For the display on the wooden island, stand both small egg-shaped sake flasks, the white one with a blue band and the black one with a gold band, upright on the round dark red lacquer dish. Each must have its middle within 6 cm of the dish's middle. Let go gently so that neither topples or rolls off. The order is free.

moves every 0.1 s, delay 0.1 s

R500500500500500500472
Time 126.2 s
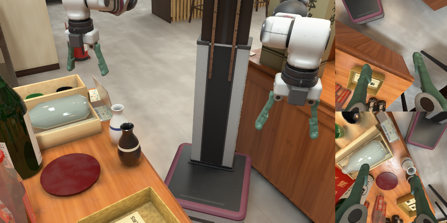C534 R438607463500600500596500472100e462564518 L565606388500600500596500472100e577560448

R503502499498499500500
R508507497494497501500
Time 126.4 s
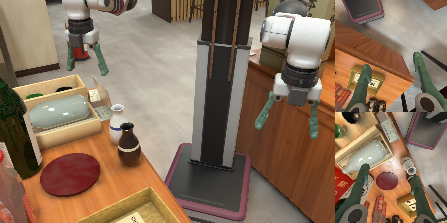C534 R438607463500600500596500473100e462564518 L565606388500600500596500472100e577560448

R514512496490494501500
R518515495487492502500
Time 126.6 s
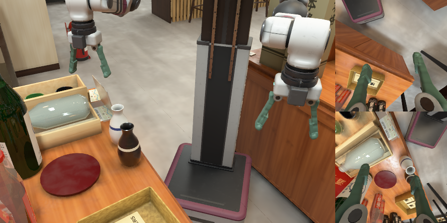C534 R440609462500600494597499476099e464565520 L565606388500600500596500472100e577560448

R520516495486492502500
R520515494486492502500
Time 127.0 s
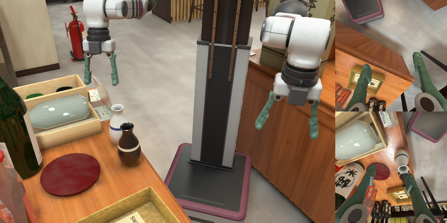C534 R449616460499596473599498489072e477568527 L565606389500600500596500472100e577560448

R519515495486492502500
R517513495487493502500
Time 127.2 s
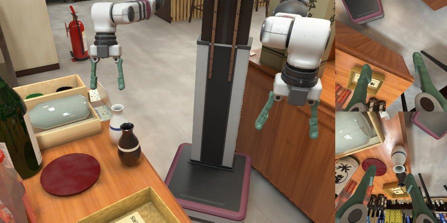C534 R453619459500593463600498495072e484568530 L565606388500600500596500472100e577560448

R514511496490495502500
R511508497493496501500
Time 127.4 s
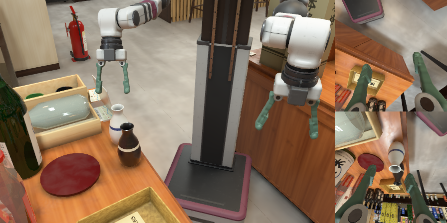C534 R457622458501589455600499500072e489568533 L565606389500600500596500472100e577560448

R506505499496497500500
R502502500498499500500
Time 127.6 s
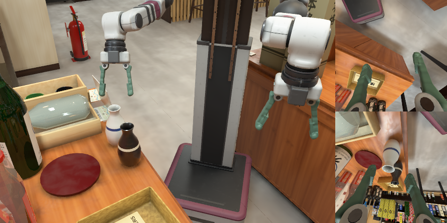C534 R459624457501587451600500503072e492568534 L565606388500600500596500472100e577560448

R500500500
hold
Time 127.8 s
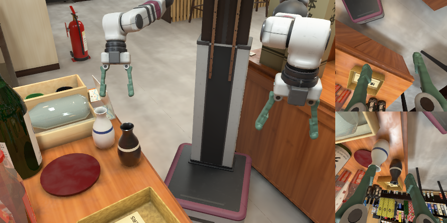C534 R459624457501587450600500503072e493568535 L565606388500600500596500472100e577560448

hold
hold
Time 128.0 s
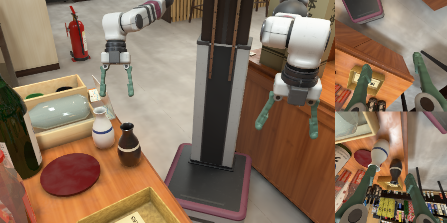C534 R459624457501587450600500503072e493568535 L565606388500600500596500472100e577560448

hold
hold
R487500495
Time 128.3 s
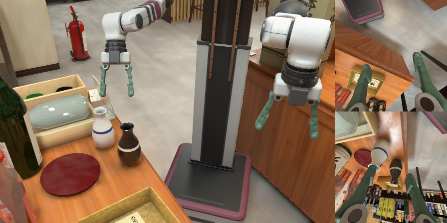C534 R459624457501587450600500503072e493568535 L565606388500600500596500472100e577560448

R475502490
R471510484
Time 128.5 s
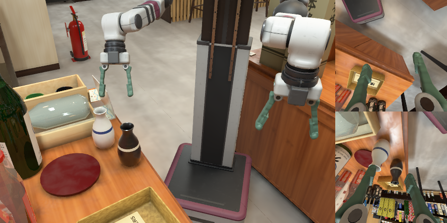C534 R457624456501587450600500503072e490568534 L565606389500600500596500472100e577560448

R474518481500500500488
R485521482
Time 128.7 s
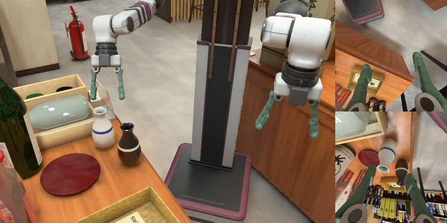C534 R451626453502587450600500503072e482568531 L565606389500600500596500472100e577560448

R497521486500500500460
R502516491500500500460
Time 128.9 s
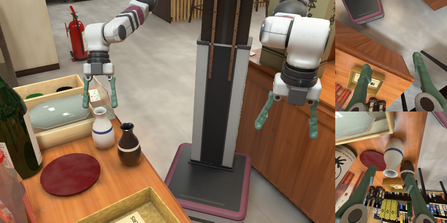C534 R446631448502587450600500504072e478568526 L565606388500600500596500472100e577560448

R502509495500500501460
R500504497500500501460
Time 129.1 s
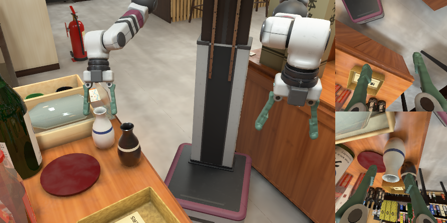C534 R447635446502587450600500504065e478569523 L565606388500600500596500472100e577560448

R500501499500500500460
R500500501500500500460
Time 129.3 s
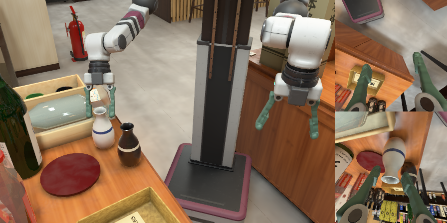C534 R447636445502587450600500504048e479569522 L565606388500600500596500472100e577560448

R500500501500500500461
hold
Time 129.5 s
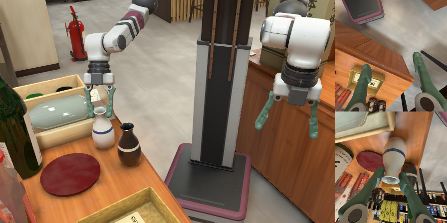C534 R447636445502587450600500504033e479569522 L565606388500600500596500472100e577560448

hold
R500494500
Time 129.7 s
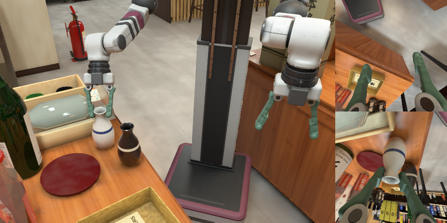C534 R447636445502586450600500504032e479569522 L565606388500600500596500472100e577560448

R499488499
R497483491
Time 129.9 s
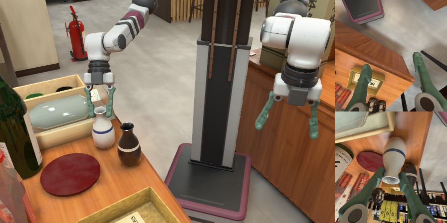C534 R447635445502587450600500504032e479569522 L565606388500600500596500472100e577560448

R494481481500501500500
R490487469
